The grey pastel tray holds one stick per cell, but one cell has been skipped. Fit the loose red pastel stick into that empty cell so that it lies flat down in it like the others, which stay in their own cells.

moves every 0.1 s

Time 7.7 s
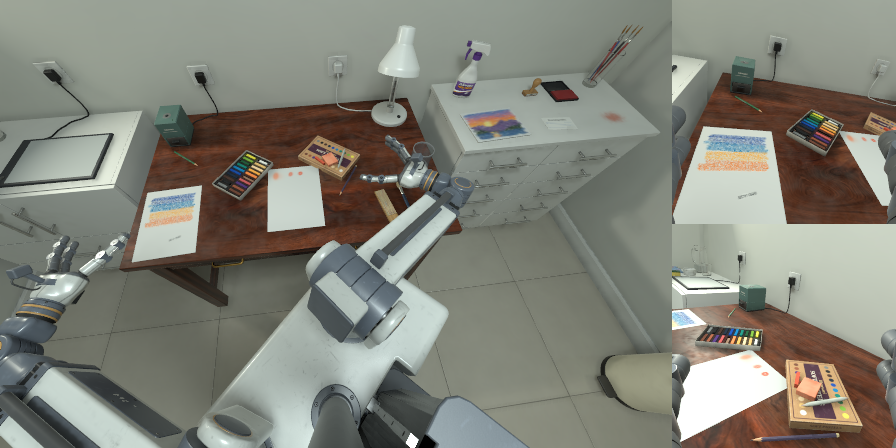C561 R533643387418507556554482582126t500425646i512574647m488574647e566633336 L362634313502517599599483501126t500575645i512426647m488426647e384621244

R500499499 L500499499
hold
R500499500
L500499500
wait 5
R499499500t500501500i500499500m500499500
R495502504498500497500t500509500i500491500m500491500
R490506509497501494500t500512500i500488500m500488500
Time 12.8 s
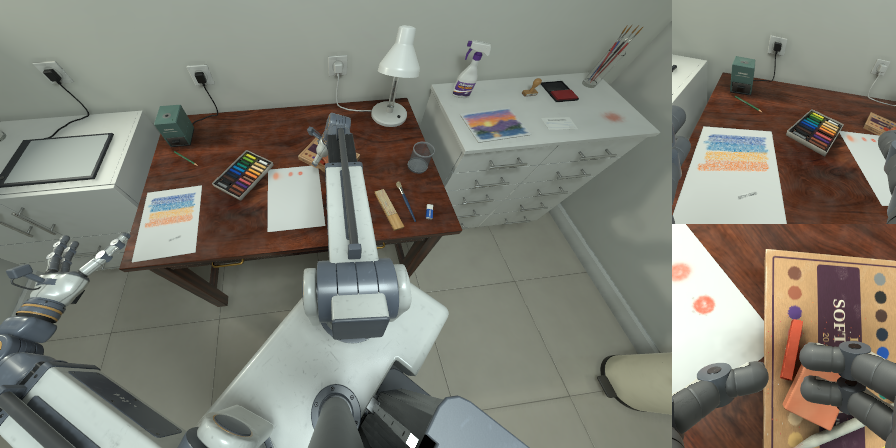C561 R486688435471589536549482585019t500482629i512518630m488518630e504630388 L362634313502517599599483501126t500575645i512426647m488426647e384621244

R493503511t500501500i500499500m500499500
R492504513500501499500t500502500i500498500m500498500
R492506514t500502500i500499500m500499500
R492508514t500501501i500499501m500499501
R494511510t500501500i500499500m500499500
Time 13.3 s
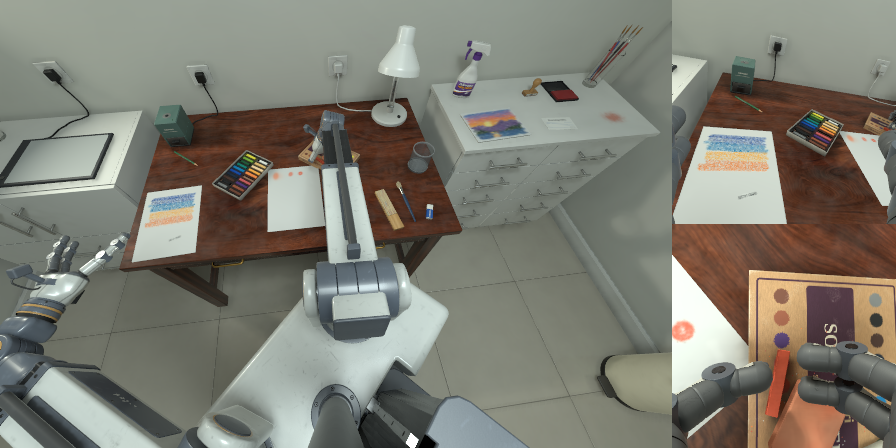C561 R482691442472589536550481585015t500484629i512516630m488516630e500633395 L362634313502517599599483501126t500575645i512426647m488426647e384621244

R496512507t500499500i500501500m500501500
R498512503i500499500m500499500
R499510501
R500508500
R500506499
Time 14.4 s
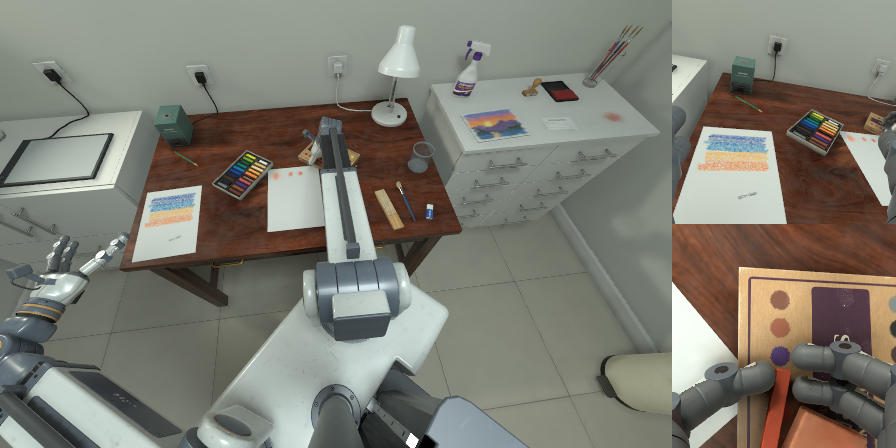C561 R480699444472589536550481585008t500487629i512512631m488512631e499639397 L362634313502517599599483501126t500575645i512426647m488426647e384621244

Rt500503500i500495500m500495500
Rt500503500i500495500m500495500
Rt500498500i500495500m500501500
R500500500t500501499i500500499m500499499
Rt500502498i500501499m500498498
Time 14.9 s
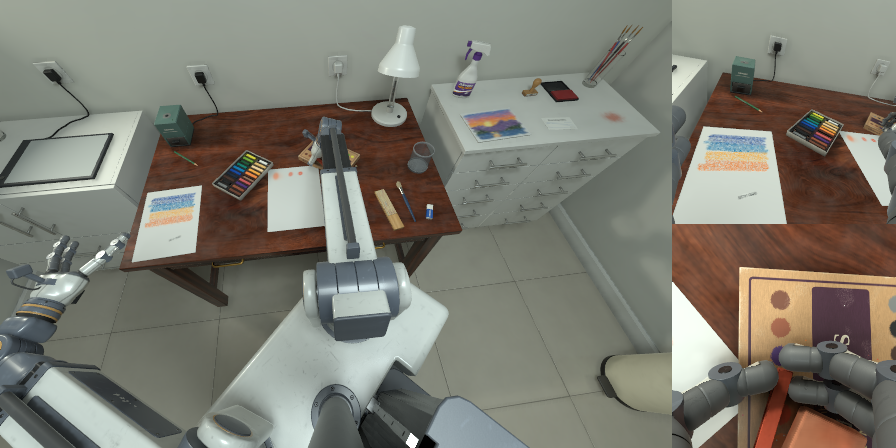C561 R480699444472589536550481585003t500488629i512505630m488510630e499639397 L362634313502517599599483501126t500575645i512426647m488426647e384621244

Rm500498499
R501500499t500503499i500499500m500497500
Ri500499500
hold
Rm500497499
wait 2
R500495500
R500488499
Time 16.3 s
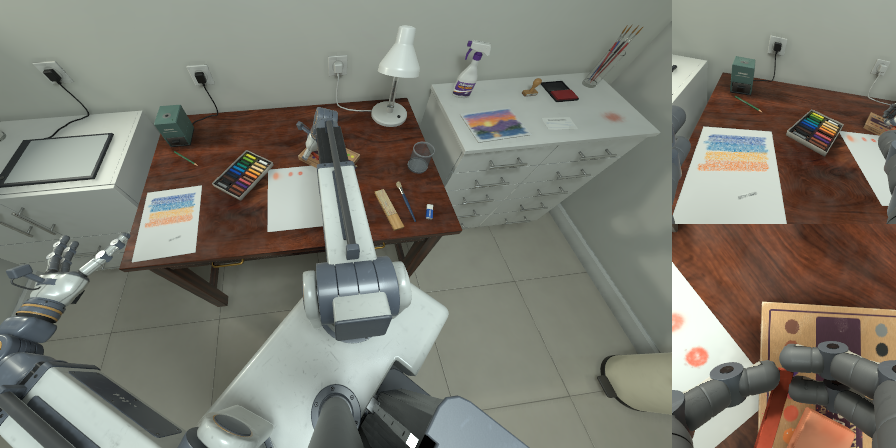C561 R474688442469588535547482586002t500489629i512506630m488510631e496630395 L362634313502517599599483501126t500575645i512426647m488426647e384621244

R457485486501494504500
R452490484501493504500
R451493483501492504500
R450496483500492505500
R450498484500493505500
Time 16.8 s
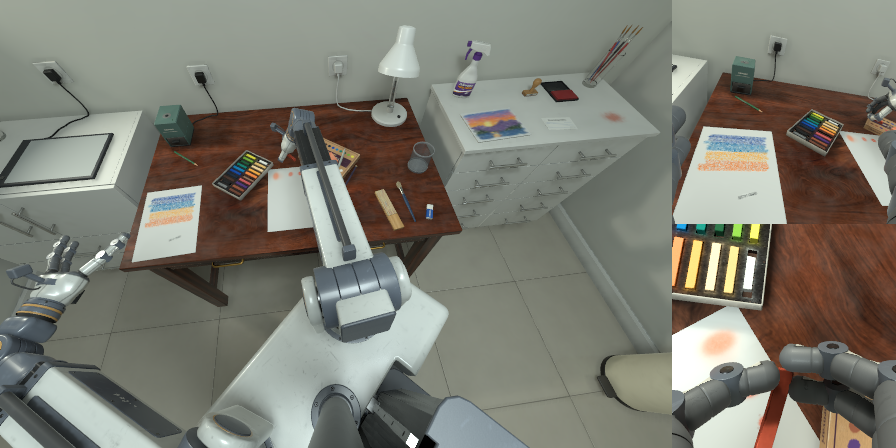C561 R449683434459586532537484591002t500489629i512506630m488510631e480628390 L362634313502517599599483501126t500575645i512426647m488426647e384621244

R450501483501493505500
R450503483501492504500
R451505483501492504500
R453507484501493505500
R457508485501494505500
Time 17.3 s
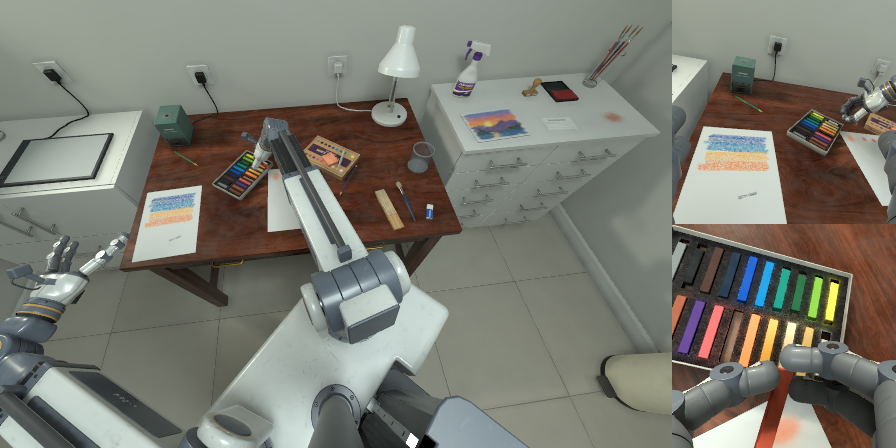C561 R425685426450582527527485595002t500489629i512506630m488510631e464632386 L362634313502517599599483501126t500575645i512426647m488426647e384621244

R462509487500494504500
R469511489500495503500
R476513492501496502500
R484513494
R492512496500499501500
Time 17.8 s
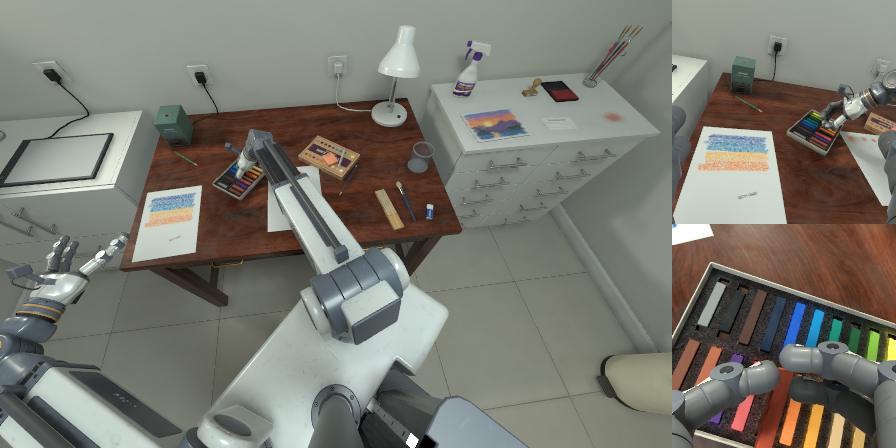C561 R407692420443579524519485597002t500489629i512506630m488510631e454639384 L362635313502517599599483501126t500575645i512426647m488426647e384621244

R497506498
R499501499
hold
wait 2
R501500501
R501501502499501499500
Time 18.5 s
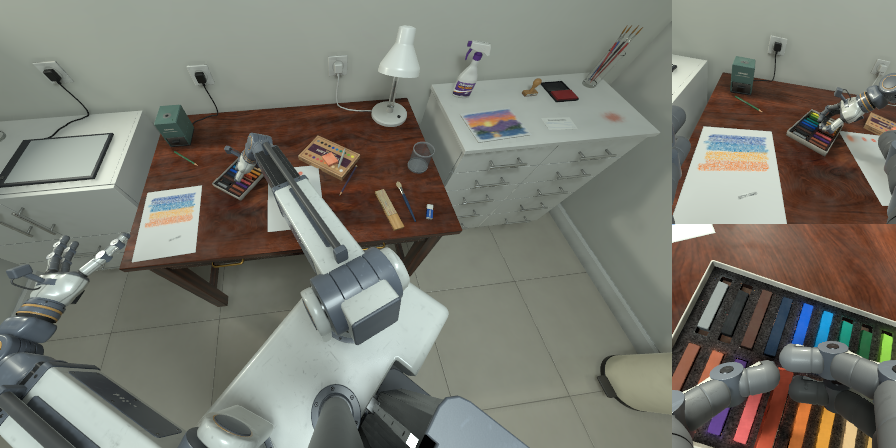C561 R406694420443579523519485597002t500489629i512506630m488510631e453641384 L362634313502517599599483501126t500575645i512426647m488426647e384621244

R502502502
R501503501500501499500
R501503500500501499500
R500503500
R501503500
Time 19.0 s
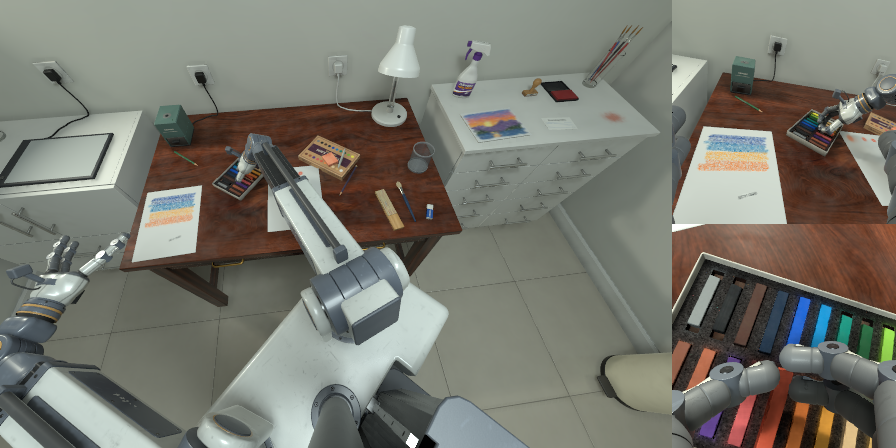C561 R407696421445580523520486597002t500489629i512506630m488510631e452642385 L362634313502517599599483501126t500575645i512426647m488426647e384621244

R501503500
R501503499
R501502499
R501501500
R501500501
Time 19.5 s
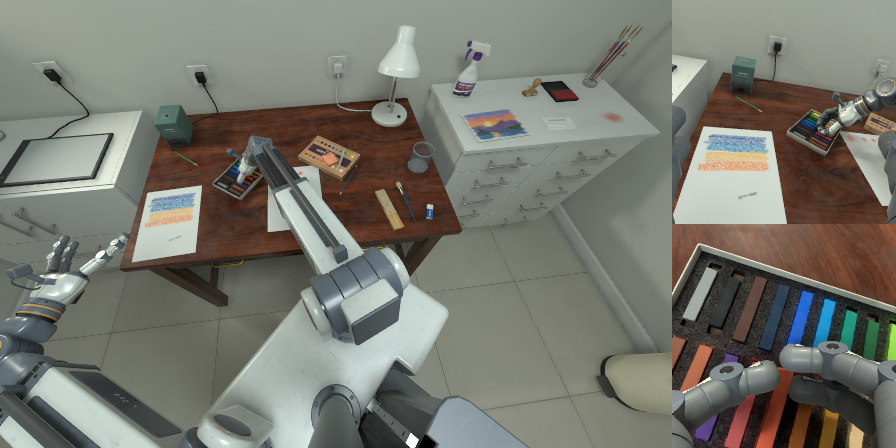C561 R407698421445580523520486597002t500489629i512506630m488510631e452644385 L362634313502517599599483501126t500575645i512426647m488426647e384621244

R501500501501500499500
R501500500502501499500
R500500499503501498500
R500501498505501498500
R500501498505501497500
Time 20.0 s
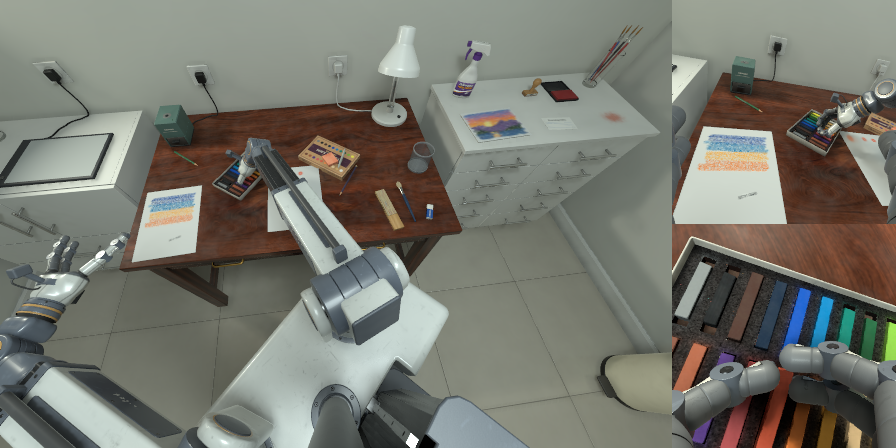C561 R407699421447580527521481596002t500489629i512506630m488510631e451644383 L362635313502517599599483501126t500575645i512426647m488426647e384621244

R500500498505501497500
R501499499
R502499498
hold
R502499499
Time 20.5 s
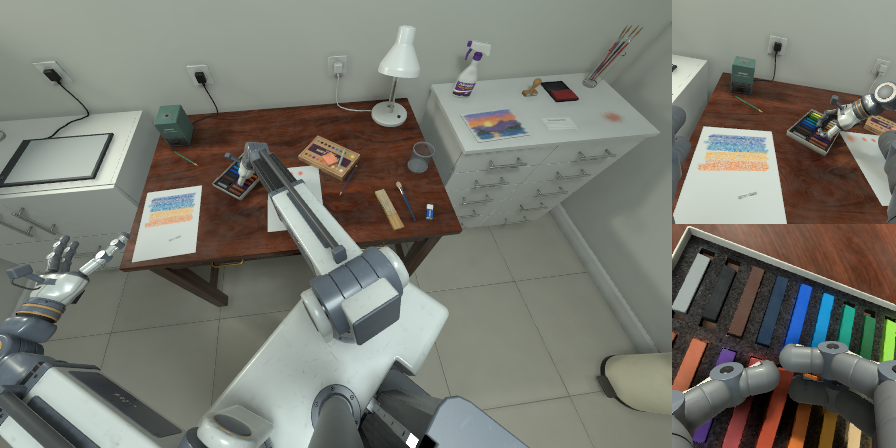C561 R407700421449580531521476595002t500489629i512506630m488510631e451645380 L362634313502517599599483501126t500575645i512426647m488426647e384621244

hold
hold
hold
Rt500501499m500498499
Rt500499500m500499500
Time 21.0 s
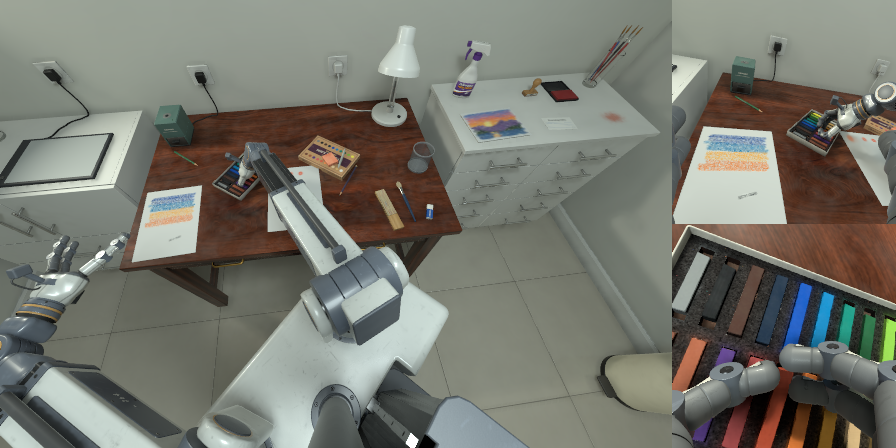C561 R408700421449580531521476595002t500489629i512506630m488510631e451645380 L362635313502517599599483501126t500575645i512426647m488426647e384621244

Rt500498500i500502500m500502500
Rt500497500i500503500m500503500
Rt500496500i500505500m500505500
Ri500507500m500505500
Ri500506501m500503500
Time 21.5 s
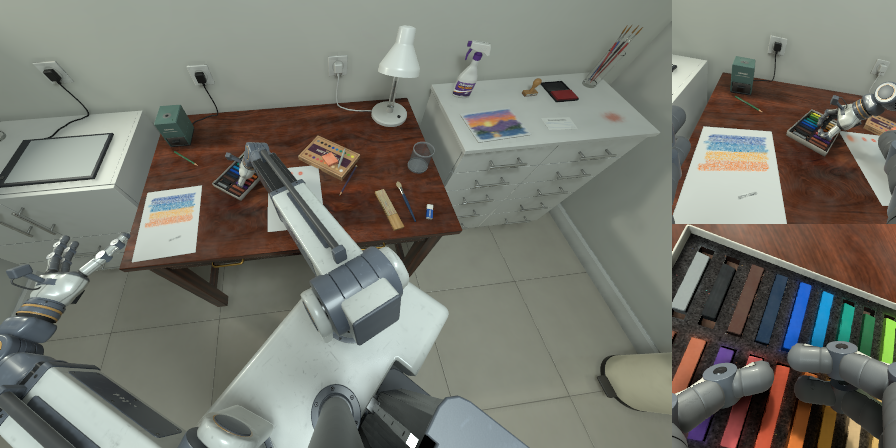C561 R408700421449580531521476595011t500485629i512512630m488514631e451645380 L362634313502517599599483501126t500575645i512426647m488426647e384621244

Rt500498500
hold
Rt500498501
Rt500498501i500501500
R500498499
R500496499t500498501
R500493499
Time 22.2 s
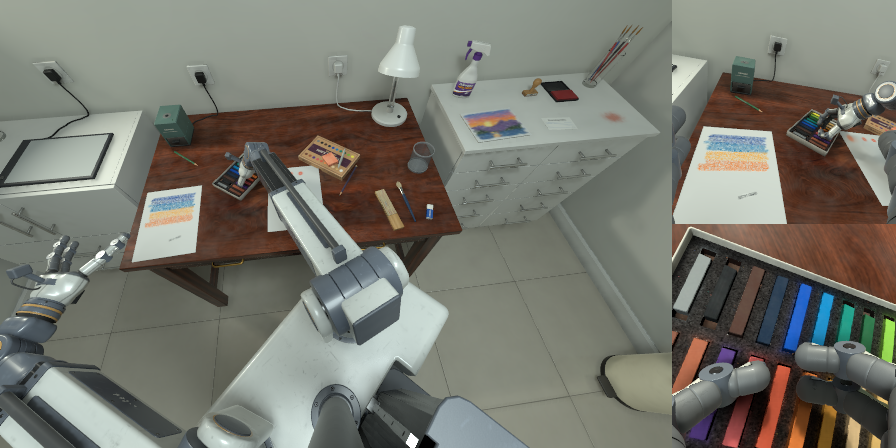C561 R408699421449580531521476595016t500482630i512515630m488515631e451644380 L362635313502517599599483501126t500575645i512426647m488426647e384621244

R501487499t500492500i500509500m500508500
R502481499t500486500i500516500m500516500
R505476497499500499500i500514500m500514500
R508473494498500498500
R512470491498500496500
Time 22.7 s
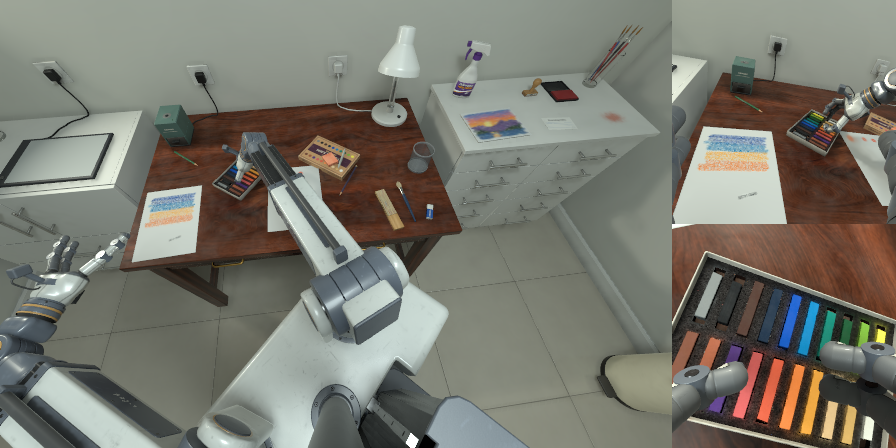C561 R410689419451582530521478595044t500469630i512530631m488530631e452636379 L362634313502517599599483501126t500575645i512426647m488426647e384621244

R516469487497500495500
R518472486497500495500
R518478486497500495500
R516483488497500495500
R513488490497500496500
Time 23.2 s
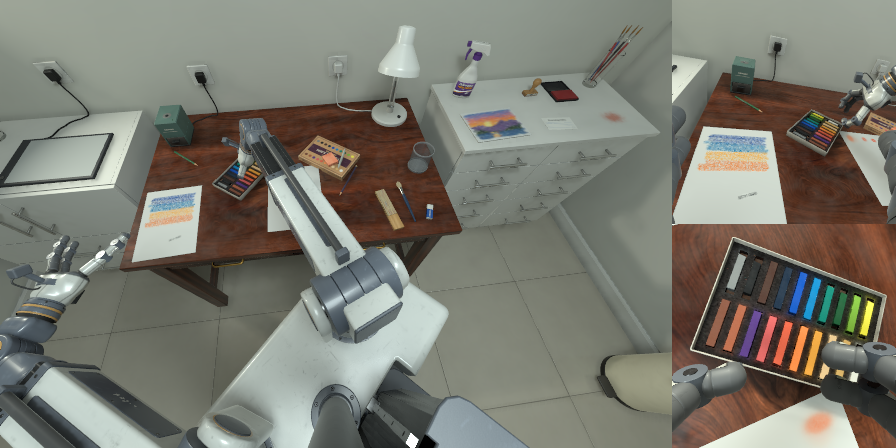C561 R419677412459587526519481596045t500468630i512531631m488530631e456623375 L362634313502517599599483501126t500575645i512426647m488426647e384621244

R509492493
R505496497500500499500
R502498499500500499500
hold
hold
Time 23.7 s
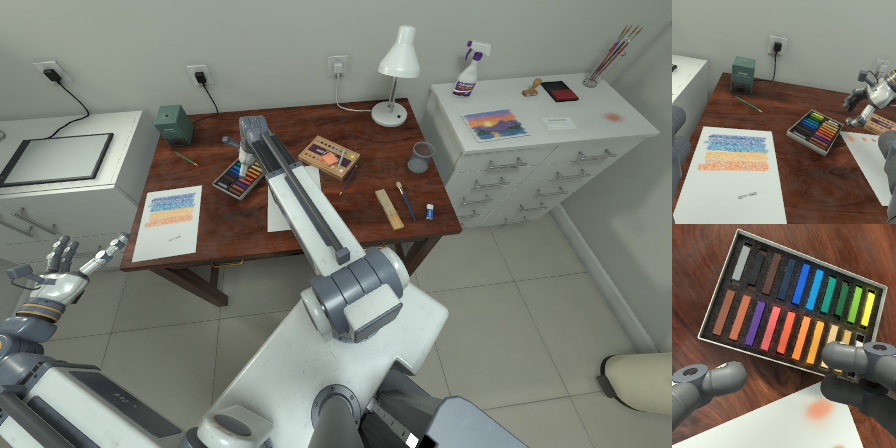C561 R420676411460588525519481596045t500468630i512531631m488530631e457621374 L362634313502517599599483501126t500575645i512426647m488426647e384621244

hold
hold
hold
hold
hold
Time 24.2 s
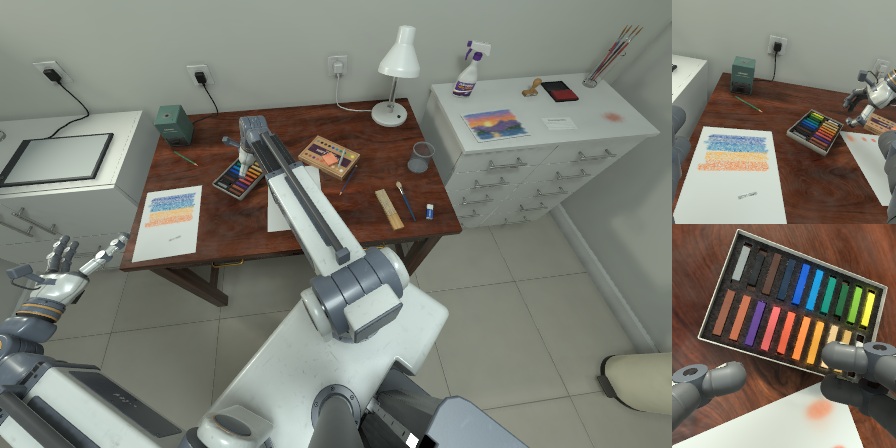C561 R420676411460588525519481596045t500468630i512531631m488530631e457621374 L362634313502517599599483501126t500575645i512426647m488426647e384621244

hold
hold
hold
hold
hold
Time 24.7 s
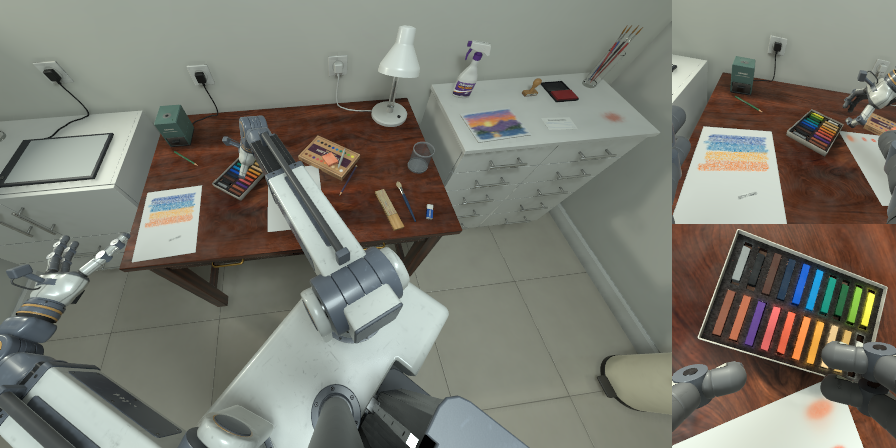C561 R420676411460588525519481596045t500468630i512531631m488530631e457621374 L362634313502517599599483501126t500575645i512426647m488426647e384621244

done
